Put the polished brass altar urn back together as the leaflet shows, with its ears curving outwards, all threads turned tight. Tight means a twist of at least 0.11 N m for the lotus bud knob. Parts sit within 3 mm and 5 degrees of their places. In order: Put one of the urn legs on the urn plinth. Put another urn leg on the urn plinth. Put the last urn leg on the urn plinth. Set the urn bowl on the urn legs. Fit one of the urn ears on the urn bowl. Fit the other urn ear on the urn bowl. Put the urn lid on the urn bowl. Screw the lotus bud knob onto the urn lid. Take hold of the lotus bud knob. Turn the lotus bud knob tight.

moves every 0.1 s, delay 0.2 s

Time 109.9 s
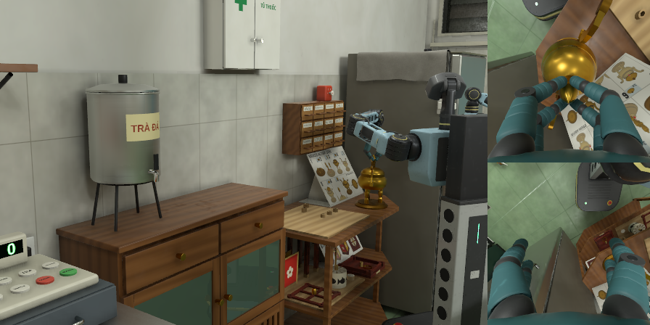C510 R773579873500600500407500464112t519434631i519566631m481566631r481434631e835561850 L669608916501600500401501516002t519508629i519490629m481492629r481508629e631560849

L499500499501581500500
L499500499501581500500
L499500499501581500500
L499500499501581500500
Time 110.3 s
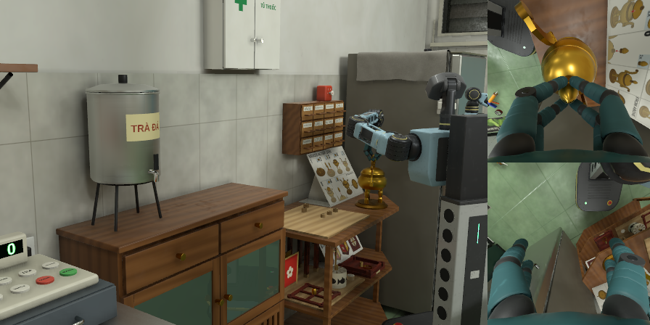C510 R773579872500600500407500464112t519434631i519566631m481566631r481434631e835560850 L669608916501600500449501586001t519508629i519491629m481492629r481508629e631562849

L500500499501581500500
L499500499501581500500
L499500499501581500500
L499500499501581500500
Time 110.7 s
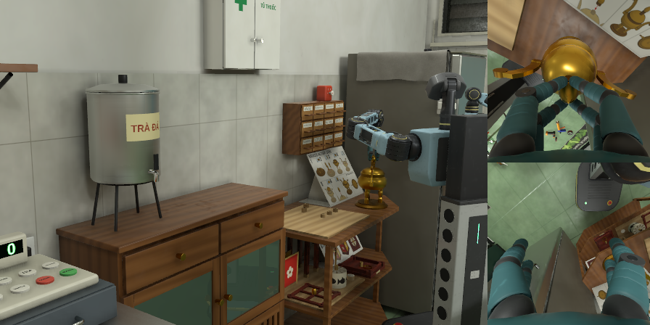C510 R773579872500600500407500464112t519434631i519566631m481566631r481434631e835560850 L669608916501600500534500594001t519508629i519491629m481492629r481508629e631563850

L500500499501581500500
L500500499501581500500
L500500499501581500500
L499500499501582500500
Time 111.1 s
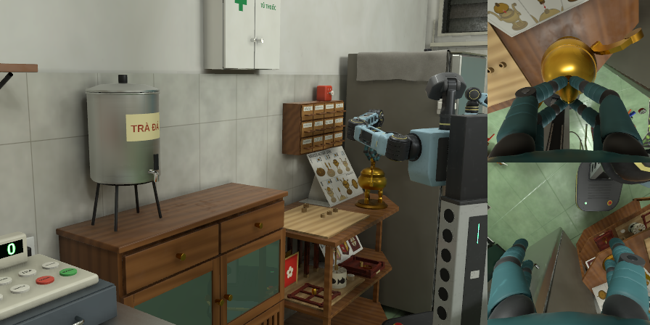C510 R773579872500600500407500464112t519434631i519566631m481566631r481434631e835560850 L669608916500600500594500534001t519508629i519491629m481492629r481508629e631565850

L499500499500582500500
L499500499500581500500
L500500499500581500500
L500500499500581499500
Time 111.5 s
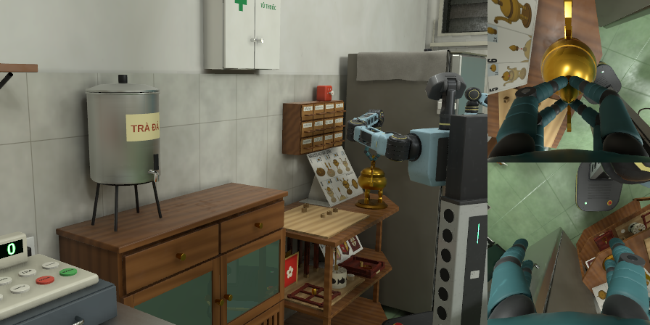C510 R773579872500600500407500464112t519434631i519566631m481566631r481434631e835561850 L669608916500600500586500448001t519508629i519491629m481492629r481508629e631565850

L500500498500581499500
L500500498501581499500
L500500498501566500500t499497499i500507497m500507497r500494497
L500500499501542500500t499503501i500500499m500499500r500501500
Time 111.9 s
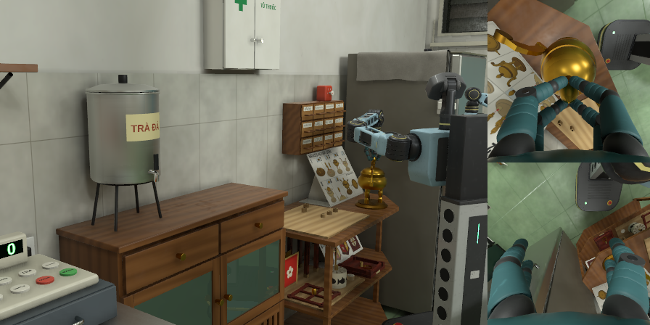C510 R773579873500600500407500464112t519434631i519566631m481566631r481434631e835561850 L669608916501600500515500401001t519508629i519491629m481492629r481508629e631566850

Lt500508502i500493502m500492502r500508502
L500500499500507500500t500509502i500491502m500490502r500509502
Lt500509501i500491502m500490502r500510502
Lt500504500m500493501r500506501
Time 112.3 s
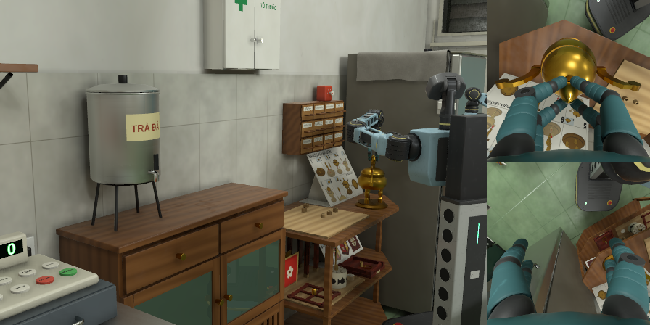C510 R773579872500600500407500464112t519434631i519566631m481566631r481434631e835561850 L669608916501600500468500405008t519513630i519488630m481489630r481512630e631567850

L499499498i500498500m500497500r500502500
Lm500499500
L499499498500485500500m500501500
L499499499500461500500
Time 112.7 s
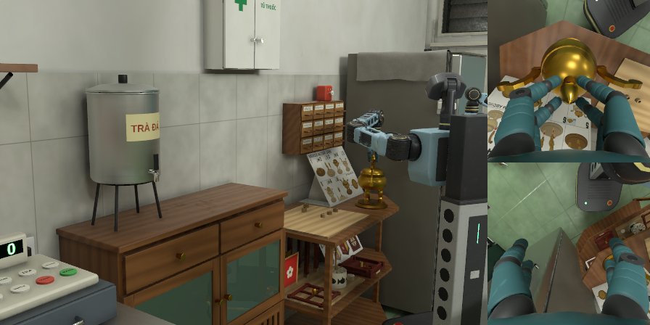C510 R773579873500600500407500464112t519434631i519566631m481566631r481434631e835561850 L669608916501600500468500405021t519518631i519481631m481481631r481519631e631567850

L500499499500439500500e501496500
L500498499500426500500
L500498499500421500500
L499498499499419500500
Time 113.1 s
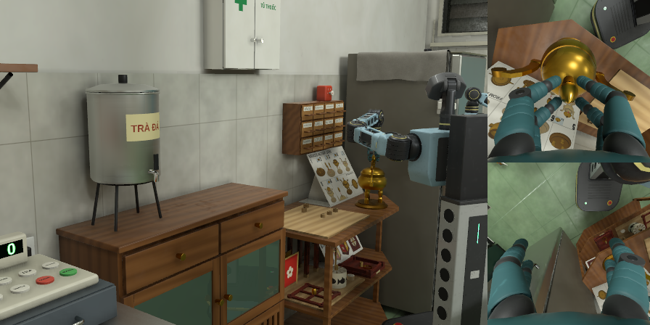C510 R773579873500600500407500464112t519434631i519566631m481566631r481434631e836561850 L669608916500600500508500400020t519518631i519482631m481482631r481518631e631566850

L499499499499419500500
L499499499500419500500
L499500498500419500500
L499500498500419500500
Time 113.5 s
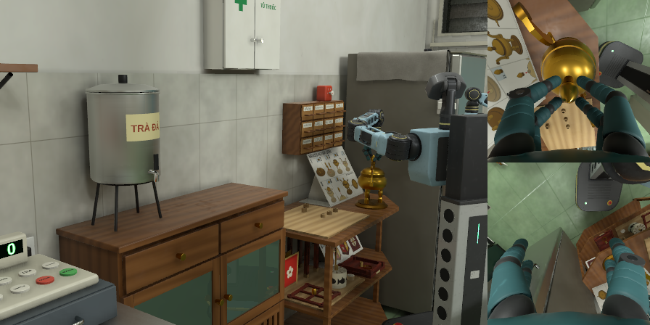C510 R773579872500600500407500464112t519434631i519566631m481566631r481434631e836561850 L669608916500600499582499442020t519518631i519482631m481482631r481518631e632565850

L499500498500418500500
L500499499500418500500
L500499499500418500500e502494500
L500499499500419500500
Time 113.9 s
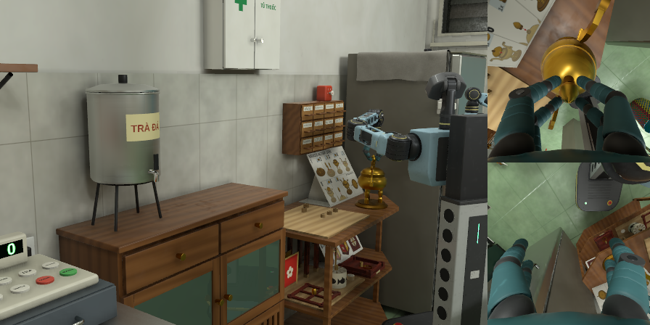C510 R773579872500600500407500464112t519434631i519566631m481566631r481434631e836561850 L669608916501600500596500527020t519518631i519482631m481482631r481518631e631564850

L500499499500419500500
L499499498499419500500
L499499498499419500500
L499500498499419500500
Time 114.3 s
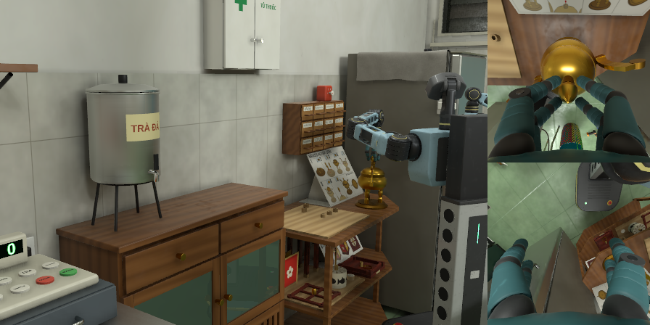C510 R773579872500600500407500464112t519434631i519566631m481566631r481434631e835561850 L669608916501600500540500592020t519518631i519482631m481482631r481518631e631563850

L500500499500419500500
L500500499500418500500
L500499499500418500500
L499499498499419500500
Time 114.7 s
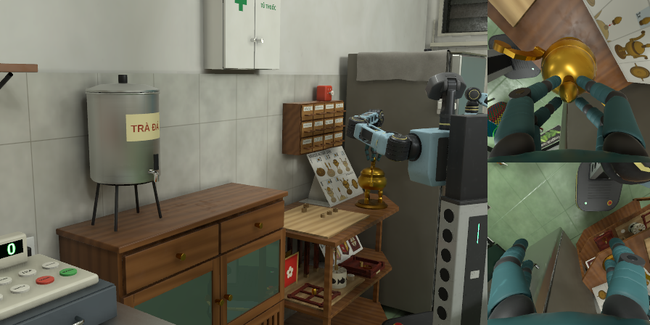C510 R773579873500600500407500464112t519434631i519566631m481566631r481434631e835561850 L669608916501600500455500589020t519518631i519482631m481482631r481518631e632561849

L499499498499419500500
L499499498499419499500i500501500m500501500
L499499499500419500500t500496500i500505500m500505500r500496500e502492499
L499500499500419500500
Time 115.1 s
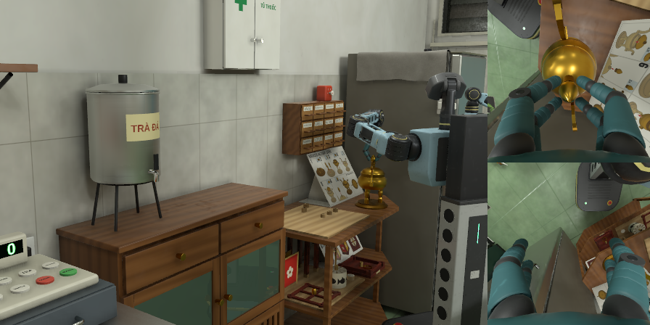C510 R773579873500600500407500464112t519434631i519566631m481566631r481434631e835561850 L669608916500600500402500522020t519518631i519482631m481482631r481518631e632560849

L500500499500434500500t500496500i500505500m500505500r500496500
L500499499500457500500t500496500i500505500m500505500r500496500
Lt500496500i500504500r500496500
L499499498t500496500r500496500
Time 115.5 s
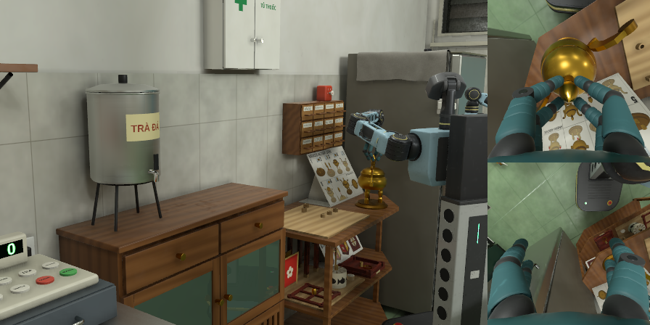C510 R773579873500600500407500464112t519434631i519566631m481566631r481434631e836561850 L669608916500600500417500444011t519514631i519487631m481487631r481514631e632558849

Lt500497499i500504498m500505498r500496499
Lt500495497i500509496m500509496r500492496
Lt500495497i500510495m500510495r500491496
L500500499500516500500t500494498i500510496m500510496r500491496
